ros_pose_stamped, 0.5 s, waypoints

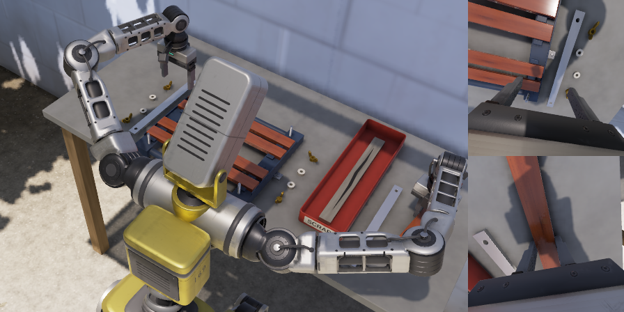R 462 -469 833, 0 0 -100, -21 -98 0, 35. L 449 342 954, 0 0 -100, 5 100 0, 90. Base. Camera -589 -440 1992, 60 33 -73, 52 -85 4
right_pose: {position: {x: 0.4620, y: -0.4691, z: 0.8327}, orientation: {x: -0.994, y: 0.107, z: 0.002, w: 0.001}}
right_gripper: {position: 0.0354}
left_pose: {position: {x: 0.4486, y: 0.3419, z: 0.9538}, orientation: {x: 0.025, y: 1.000, z: 0.001, w: 0.001}}
left_gripper: {position: 0.0896}
base: {forward: 0.0000, left: 0.0000, turn_left: 0.000}

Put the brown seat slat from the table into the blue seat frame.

right_pose: {position: {x: 0.4610, y: -0.4587, z: 0.9013}, orientation: {x: -0.995, y: 0.100, z: -0.001, w: 0.001}}
right_gripper: {position: 0.0254}
left_pose: {position: {x: 0.4487, y: 0.3419, z: 0.9538}, orientation: {x: 0.028, y: 1.000, z: 0.002, w: -0.001}}
base: {forward: -0.0001, left: 0.0000, turn_left: 0.000}
